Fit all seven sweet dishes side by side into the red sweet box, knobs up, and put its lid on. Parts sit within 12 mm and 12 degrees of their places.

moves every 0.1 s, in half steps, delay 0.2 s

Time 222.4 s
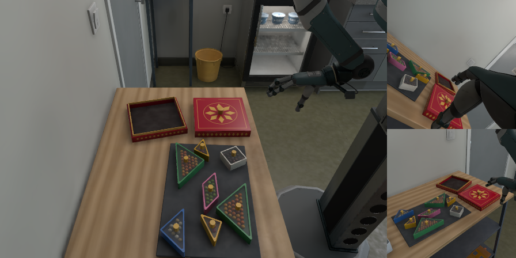C543 R579638434453588500412453510096t515488623i521606624m504606625e566542439

hold
Rm500498500
Ri498500500m500481499
Ri496500500m500456485
Ri495500500m501446462
Rm502460457
Ri498500500m502484470
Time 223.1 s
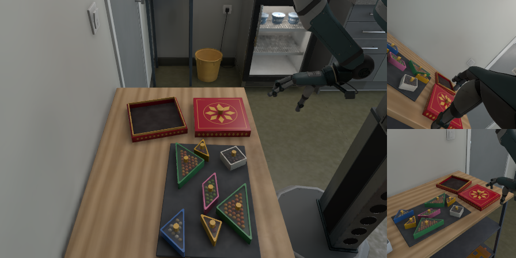C543 R579638434453588500412453510091t515488623i519605624m504582622e566542439

Rm501496488
Rm500499494
Rm500500495
B505500505
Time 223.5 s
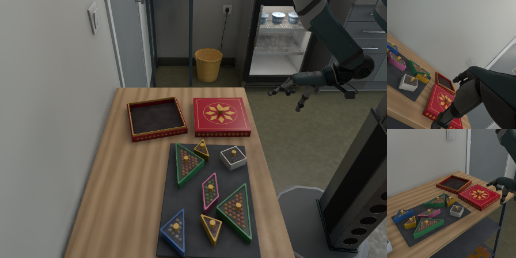C543 R579638434453588500412453510072t515488623i516605624m506544579e566542439

B518500517
B534501532
B546502544
B549502547
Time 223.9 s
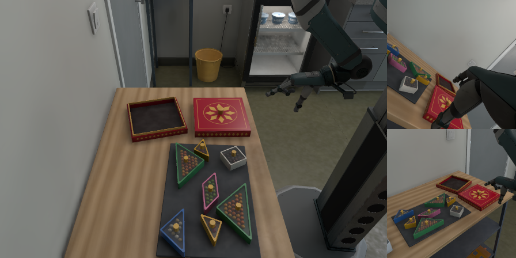C543 R577638433453588500412453508072t515488623i516605624m506544574e563542438

R499500498 B545502542
B533501531
B517500515
hold
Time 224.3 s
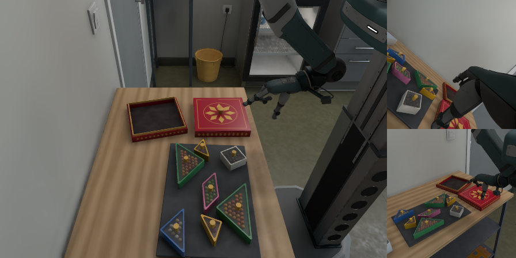C543 R556638422454588493412453497072t515488623i516606624m506544574e544542425

hold
hold
hold
hold
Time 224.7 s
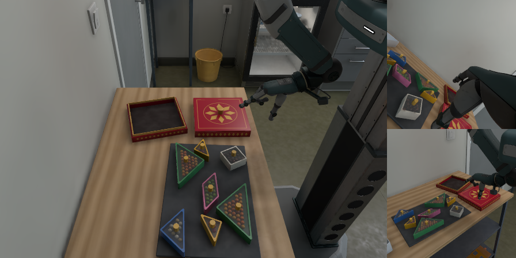C543 R553638419454588492412453494072t515488623i516606624m506544574e540542422

hold
hold
R494500492500496500500t500509502i500491502
R484500481500494500500t500512501i500489501
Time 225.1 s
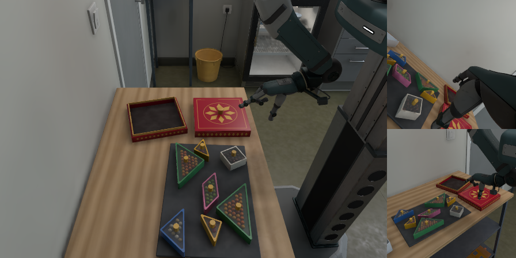C543 R553638419454588492412453494072t515488623i516606624m506544574e540542422

R470500464498490496500t500513501i500486501
R459500447495486494500t500511500i500489500
R446502429493484490500t500511500i500488500
R436502418492484488500t500511500i500489500
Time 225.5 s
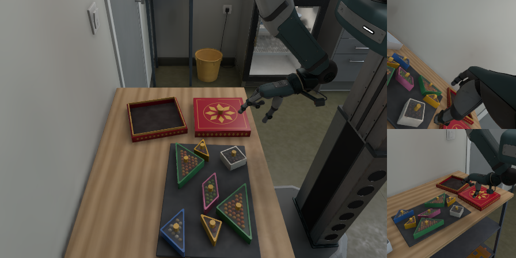C543 R548638414456589488412455490051t515501625i516591626m506544574e540538418

R433502413491486487500t500510500i500489500
R432502411489490483500t500510500i500488500
R432504411489494483500t500509500i500489500
R430504412487496484500t500509500i500494500
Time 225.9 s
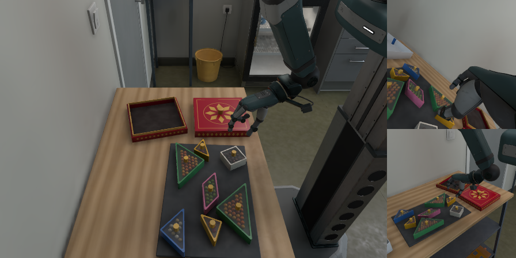C543 R537639398464591480410460483034t515513625i516578626m506544574e542524405

R432506411485498488500t500502499i500496499
R432508411483500493500t501513497i502484496m500500498
R436510414482500496500t500503499i500496499m500499500
R436510414483502493500t501513497i501489497m500500499
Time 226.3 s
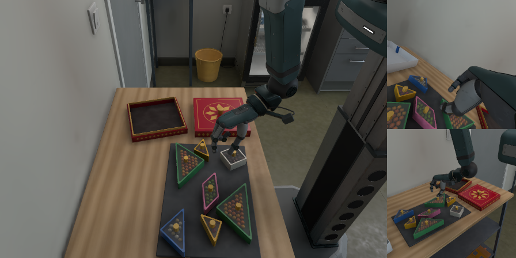C543 R521640377476592468406469484018t515523624i516567625m506544574e547515397

R434512415484504486500t499498501i498508502m500500501
R432514416487506480500
R434514419493506472500
R438516422497508468500
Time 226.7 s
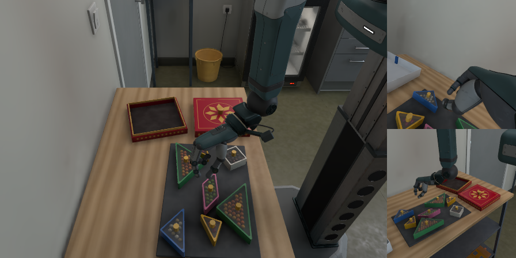C543 R509643360481589459404474488004t516532622i516559623m506544573e549517390

R447518435501508470500i500501500
R459520451503506479500
R473518469503504487500
R486516485501502493500
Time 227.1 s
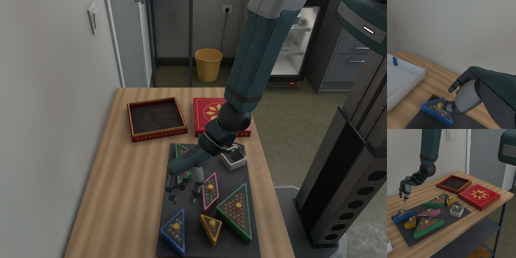C543 R495647342499590457400496495014t515526624i515567625m506544574e551519386

R493508495
hold
hold
hold
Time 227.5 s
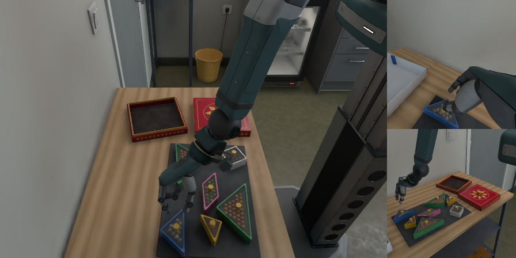C543 R493650339503590457400501496014t515526624i515567625m506544574e552524385

R500500500
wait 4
Re502500499
Re503498501
R500498500e501500502
Re502500504
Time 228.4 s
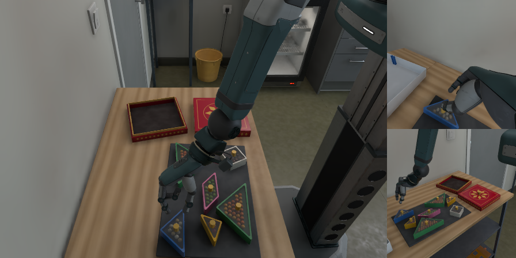C543 R493650339502590457400501496014t515526624i515567625m506544574e552524385

Re504500503
Re505500502
Re505500502
Re506502504
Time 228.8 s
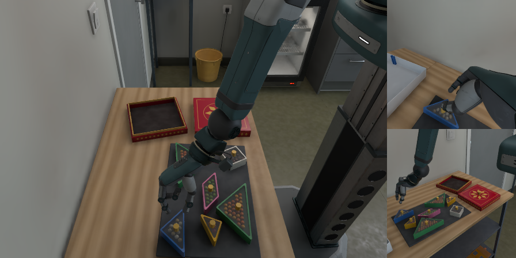C543 R493650339502590457400501496014t515526624i515567625m506544574e552524386

Re506504504
Re507504505
Re509504504
R500500500e507504505
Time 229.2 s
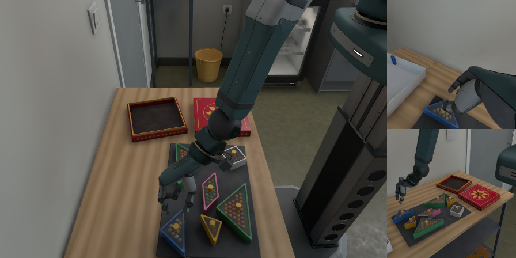C543 R493650339502590457400501496014t515526624i515567625m506544574e553525386

Re506504504
Re506504504
hold
R500502500e503502501
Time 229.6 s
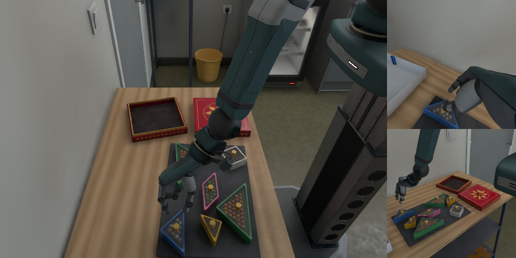C543 R493650339502590457400501496014t515526624i515567625m506544574e555525387

hold
hold
hold
hold
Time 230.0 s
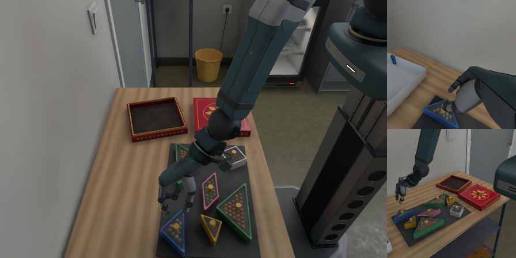C543 R493650339502590457400501496014t515526624i515567625m506544574e555526388

R500508500
R500520500
R499536503
R497546504
R495550503
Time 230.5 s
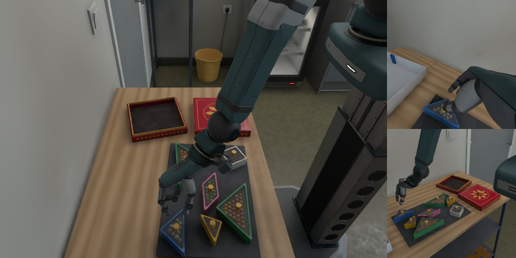C543 R493653339502590457400501496014t515526624i515567625m506544574e555528388

R495546503
R496536502
R499524503
R499512503
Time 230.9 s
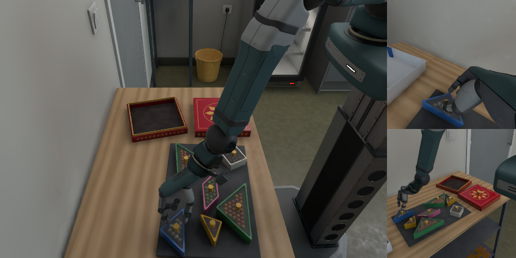C543 R492662339503590457400501496014t515526624i515567625m506544574e553536387

R498504501
hold
hold
hold
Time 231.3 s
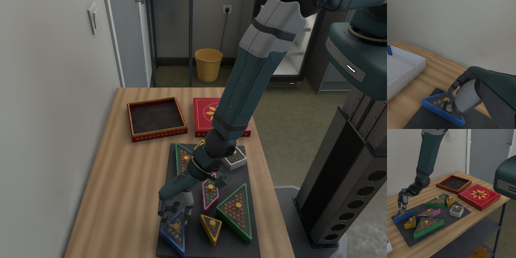C543 R491665339502590457400501496014t515526624i515567625m506544574e552540386

R499506503
R498514501
R498522501
R500524500500500500500t500505500i500495500
R500518500t500502500i500497500
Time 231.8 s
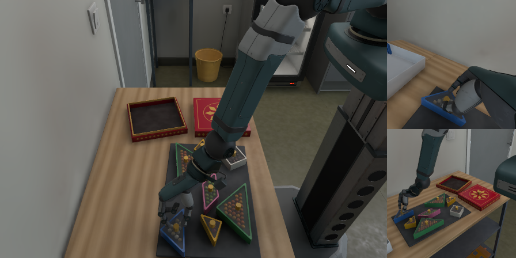C543 R491667339502590457400501496014t515526624i515567625m506544574e552541386

R501512502t501505499i501495499m500500499
Rt500503500i500495500m500500501
Ri500496500m500500501
Rt500502501i500497501
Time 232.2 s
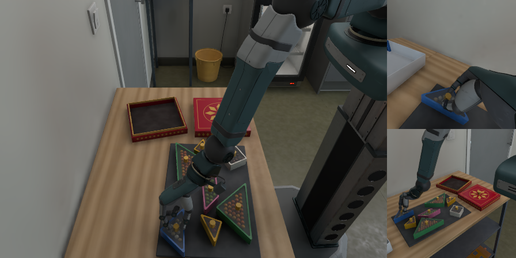C543 R491671339502590457400501496008t515530624i516562625m506544574e551545386

Rt500503500i500496500
Rt500500499i500499500
Rt500504499i501495498m500500498
Rt500506498i501494497m500500497
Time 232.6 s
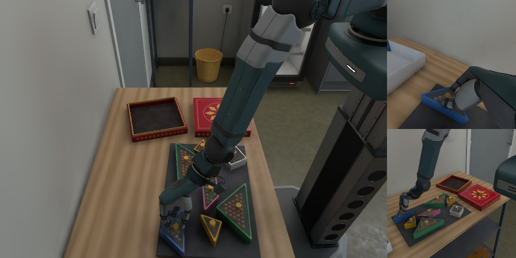C543 R491670339502590457400501496004t515532624i516559626m506544575e551545386

R500500500500498500500i501494498m500500497
R498498501503496501500m500500497
R498498501508490503500t501506499m500500497
R498496501513484504500m500500497
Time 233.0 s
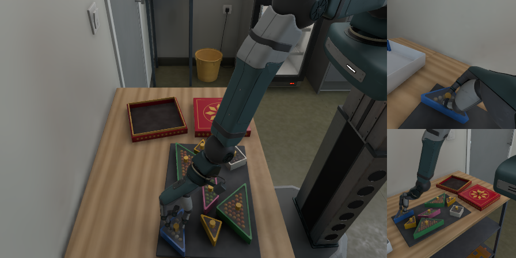C543 R491671339502591458400500496004t515533624i516558625m506544572e551545386

R499496503519480506500
R499498503522476507500m500500497
R499498503522474507500
R499498503522474507500m500500497
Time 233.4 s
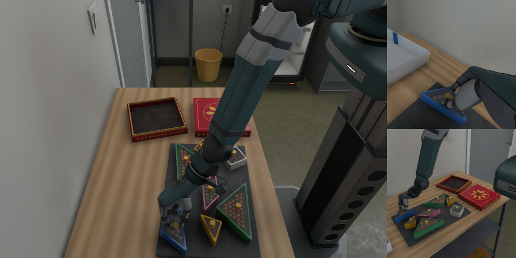C543 R491670340503595469401498483004t515533624i516558625m506544568e552544386

R497498504522474507500
R497498504522472507500
R499498503520472508500
R499500503518474509500
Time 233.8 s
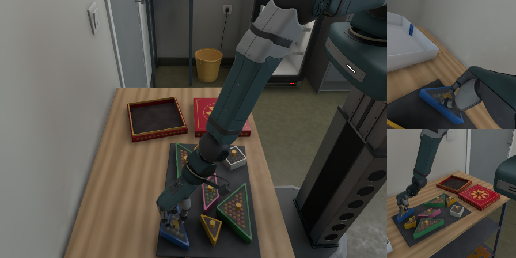C543 R491670341503599485407497464004t516533624i516558625m507544565e552543386

R499500503516476510500
R499500503513480507500
R498500501509486504500
R498500501506492504500
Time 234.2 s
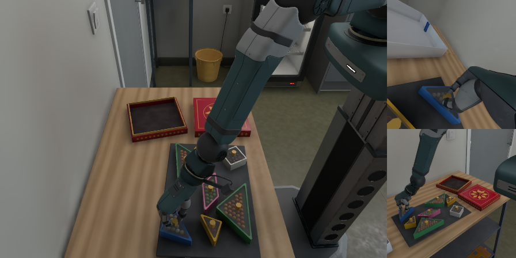C543 R490670342498600497414497449004t516533624i516558625m507544565e552543386

hold
hold
hold
R500500500497502499500
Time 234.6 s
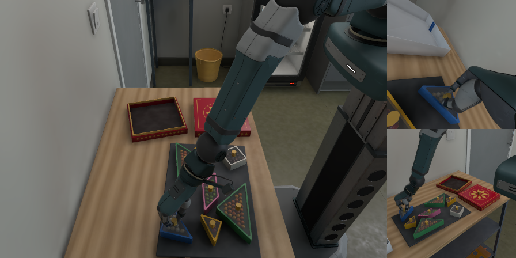C543 R490670343496600501418497443004t516533624i516558625m507544565e552543386

R500500500496506497500
R499500503494510496500
R499498503490514494500
R499496503487520493500
R498496505484526490500
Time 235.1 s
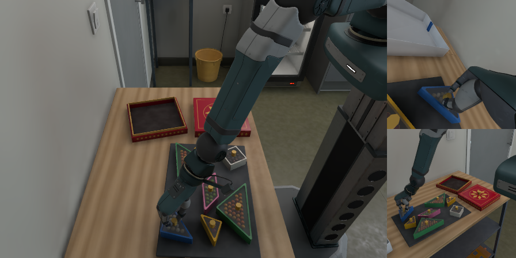C543 R490670343497600499416497446004t516533624i516558625m507544565e552543386

R498494505482526491500
R500488504484522495500
R499470503489514497500
R499454503
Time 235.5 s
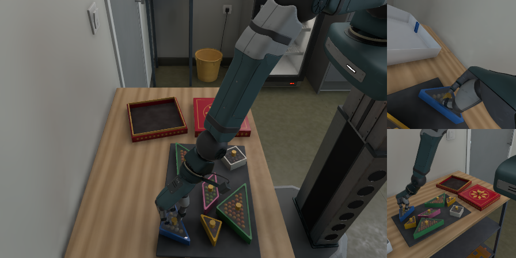C543 R490670343502599490409498459004t515533624i516558625m507544565e551542387

R497448511499504498500
R493450526500506500500
R483460551500510500500
R475470578500514500500
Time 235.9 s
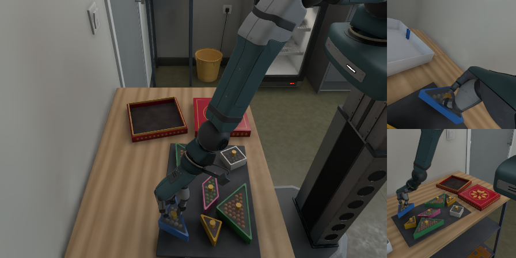C543 R490661344503598483405497468004t515533624i516558625m507544565e552534388

R468480595500518500500
R465486603500520500500
R465490608502520499500
R466492609502520499500
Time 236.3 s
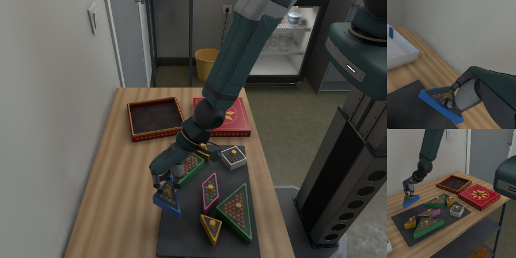C543 R485654358501598482403497478004t515533624i516558625m507544565e550527396

R465492608500520500500
R465494608500520500500
R465496608500520500500
R464498610500520500500
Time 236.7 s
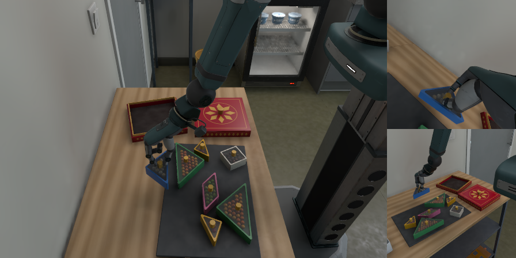C543 R478652378499598482400497491004t515533624i516558625m507544565e547524408

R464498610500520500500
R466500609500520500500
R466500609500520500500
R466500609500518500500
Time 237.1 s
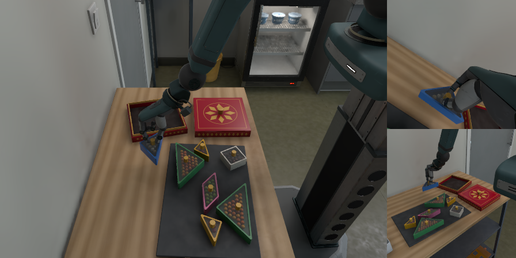C543 R471652400496598483400497506004t515533624i516558625m507544565e544525420

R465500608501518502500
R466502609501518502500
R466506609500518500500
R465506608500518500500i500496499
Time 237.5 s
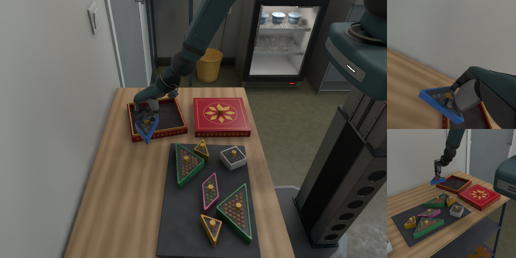C543 R463652422494598483402498520004t515533624i516558625m507544565e542527431

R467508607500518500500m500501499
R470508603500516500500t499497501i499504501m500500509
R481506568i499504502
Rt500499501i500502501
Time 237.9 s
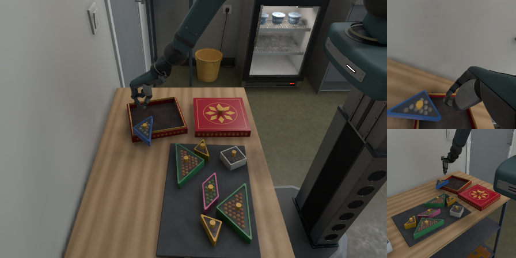C543 R456653445492598484406498533000t516538623i517553624m507544565e541533442

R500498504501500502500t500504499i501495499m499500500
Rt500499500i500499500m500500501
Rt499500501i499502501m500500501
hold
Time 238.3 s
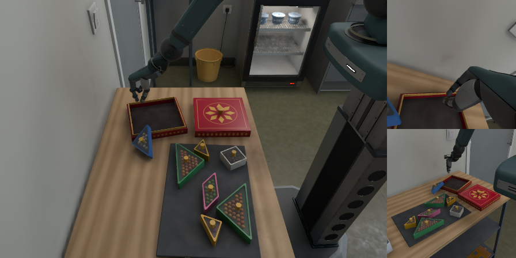C543 R452654456491598485408498539000t516537624i517555625m506544573e541536446

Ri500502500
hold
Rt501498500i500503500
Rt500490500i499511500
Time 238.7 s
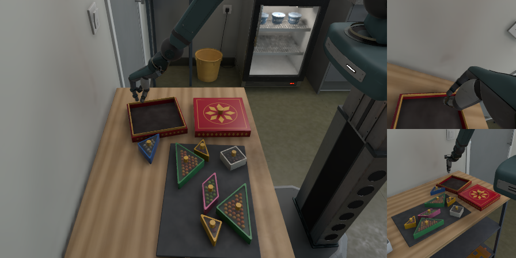C543 R452654456491598485408497539000t515536625i516557626m506544574e541536446

hold
hold
hold
hold
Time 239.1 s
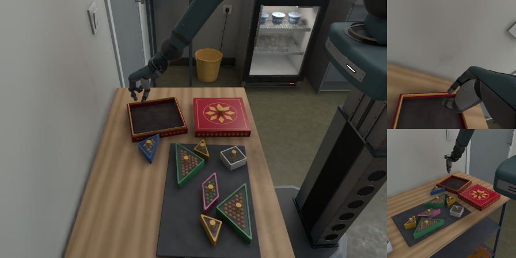C543 R452654456491598485408497539010t515529625i515565625m506544574e541536446

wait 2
R503500492
R506500481501496502500
R513500464502494508500
R517502449504492516500
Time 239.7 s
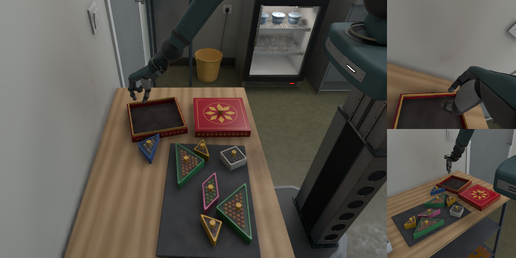C543 R452654456491598485408497539014t515527625i515567625m506544574e541536446

R524506436505488522500
R528510427505486527500
R528514418505486527500
R530520413503484523500
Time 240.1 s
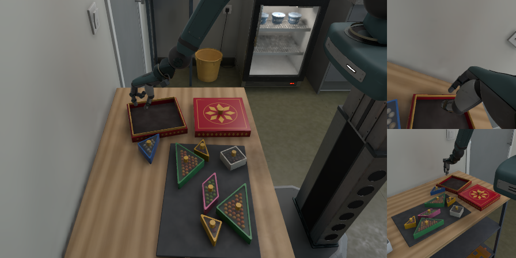C543 R456654446481597486406487532014t515527625i515567625m506544574e541534441

R526526415503484505500
R521528422502486486500
R510526441501490475500
R505526461499494471500
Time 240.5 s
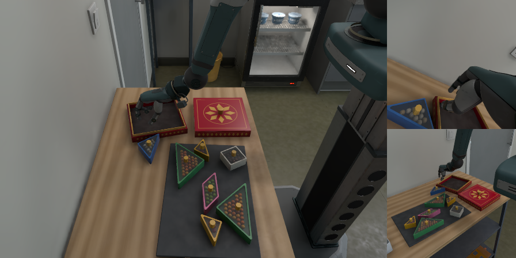C543 R461658429470594486406473521014t515527625i515567625m506544574e540536433

R502522477501496475500
R502518486501498479500
R500514491500498487500
R500512496501500493500
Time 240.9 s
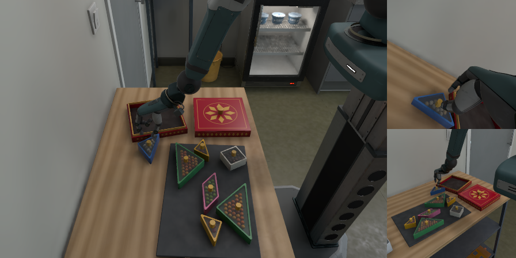C543 R464664420488598485402491516014t515527625i515567625m506544574e540538428

hold
R498502501500500500500
hold
R500500500
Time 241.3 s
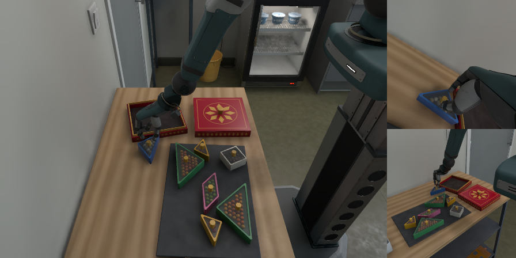C543 R464667419495599485401497515014t515527625i515567625m506544574e539539427

hold
hold
R500506500
R500514500
R500522500
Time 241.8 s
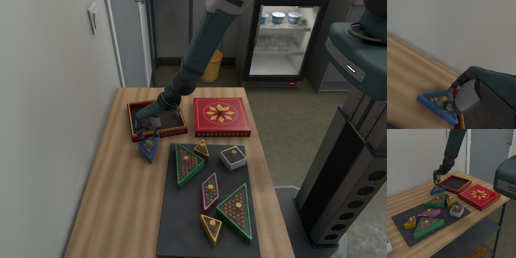C543 R464667419495599485401497515014t515527625i515567625m506544574e539540427

R500524500t500507500i500494500
R500518500i501489500
R500512500t500507500i500495500
Rt500505500i500495500
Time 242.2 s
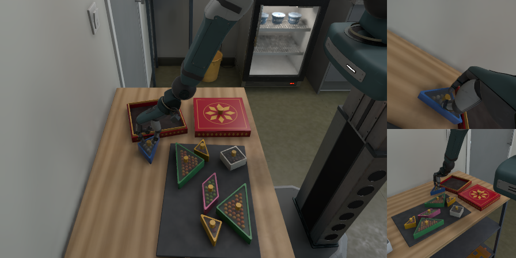C543 R464671418495599485401497515012t515528625i515566625m506544574e539543427

Rt501505499i501496499m500500499
Rt501507497i501493497m500500497
hold
Rt500509498i501491498m500500497
Rm500500497
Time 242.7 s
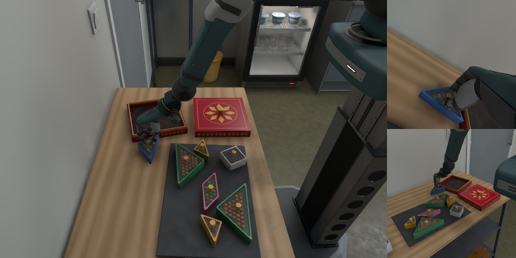C543 R464672418495599485401497515003t515534625i516560626m506544573e539545427

Ri501492498m500500497
R500500500497502499500
R500500500496506500500m500500497
R500500500492510502500
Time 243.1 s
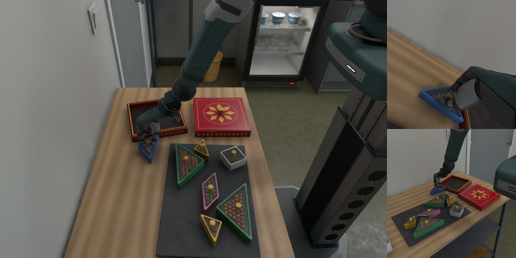C543 R464672418495599485401497515003t515534625i516559626m507544570e539545427

R501500497487516502500
R501500497482520505500m500500498
R501500497480524506500
R501502497478526505500
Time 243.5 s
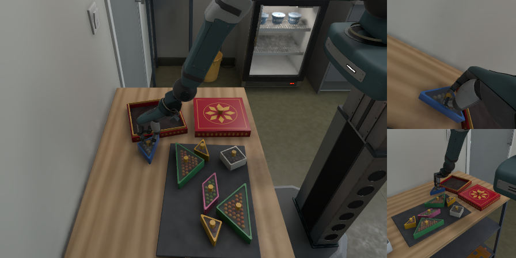C543 R464672418493598480403498522003t514534625i516559626m507544566e539545427

R499502498478526505500
R499502498479522504500
R499502498484518504500
R501500497488512504500
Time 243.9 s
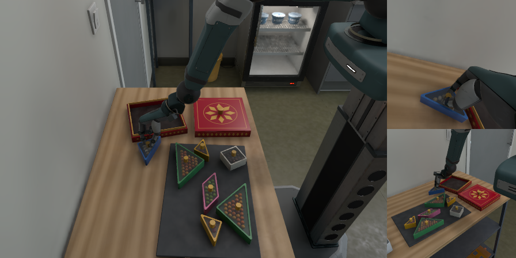C543 R463672417485593467408499540003t514534625i516559626m507544565e539546428

R502500499494506501500t502509498
R500500500
hold
hold
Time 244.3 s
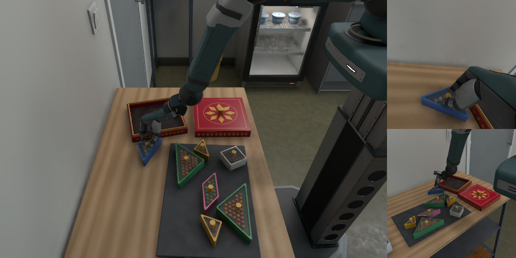C543 R463672416480589460412502548003t514534625i516559626m507544565e538546428

hold
R499500498503496501500t503508498i501493498
R499500498508490498500
R499498498513486498500t502507498
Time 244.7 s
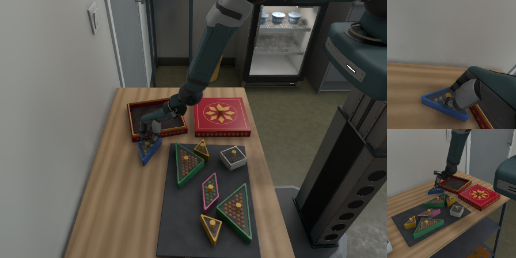C543 R463672416480590460412502548003t514534625i516559626m507544565e538546428

R498496496516482496500m500500501
R498492496518478495500
R498488496519478497500t501508497
R498482496517480498500t501509497i501492498
